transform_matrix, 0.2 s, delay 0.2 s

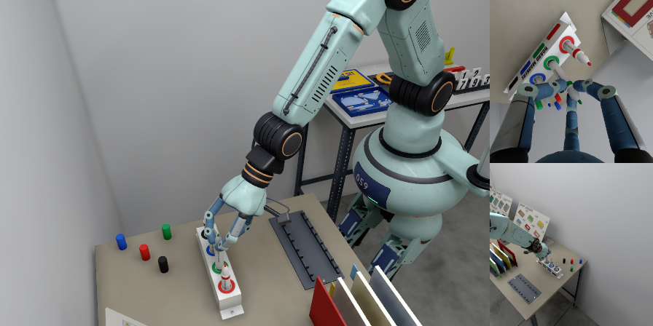R 595 115 135, 57 12 -81, 80 14 58, 13, tips 0 -17 145, 10 6 146, -12 8 146. Base. Camera 772 593 759, -34 -70 -63, -90 44 0
matrix: -0.181 0.802 0.570 0.595 0.983 0.138 0.119 0.115 0.017 0.582 -0.813 0.135; gripper: 0.013; thumb: 0.000 -0.017 0.145; index: 0.010 0.006 0.146; middle: -0.012 0.008 0.146
base: 0.000 0.000 0.000

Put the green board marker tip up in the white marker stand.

matrix: -0.181 0.802 0.570 0.595 0.983 0.138 0.119 0.113 0.017 0.582 -0.813 0.106; gripper: 0.000; thumb: -0.001 -0.015 0.144; index: -0.006 0.000 0.137; middle: 0.003 0.003 0.138
